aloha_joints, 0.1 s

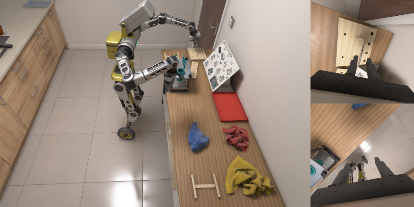R joints 105 68 -85 97 -82 108 49, 419 -370 283, 0 0 -100, -32 -95 0, 72. L joints 91 51 -99 60 85 -60 -66, 623 436 139, 41 9 -91, 89 20 42, 26. Torso joints 470. Base. Camera 443 -1363 1238, -8 65 -76, 99 15 3
[1.580, 0.889, -1.726, 1.045, 1.476, -1.048, -1.144, 0.23, 1.831, 1.187, -1.479, 1.691, -1.428, 1.891, 0.861, 0.65, 0.470, 0.000, 0.000, 0.000]

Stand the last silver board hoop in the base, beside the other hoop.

[1.542, 0.857, -1.718, 0.983, 1.485, -1.016, -1.172, 0.23, 1.831, 1.188, -1.478, 1.692, -1.428, 1.891, 0.861, 0.65, 0.470, 0.000, 0.000, 0.000]
